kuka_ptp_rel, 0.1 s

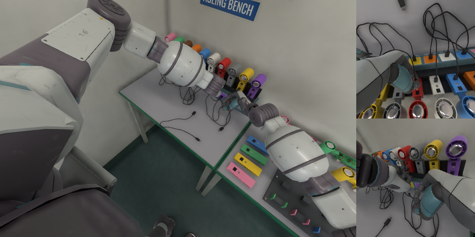R joints 50 25 -61 91 41 -36 65, 697 132 96, -7 70 -71, 99 11 1, 0, tips 24 45 133, 28 61 134, 9 56 79. L joints 93 39 -120 95 20 -50 -62, 816 227 131, 97 21 -11, 6 22 97, 0, tips 21 -46 153, 25 -68 155, 9 -55 79. Torso joints 554. Base. Camera 107 39 743, 48 31 -82, 54 -84 0

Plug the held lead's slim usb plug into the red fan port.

L: PTP_REL {A1 0.00, A2 -0.07, A3 0.01, A4 -0.20, A5 0.09, A6 0.12, A7 -0.08}
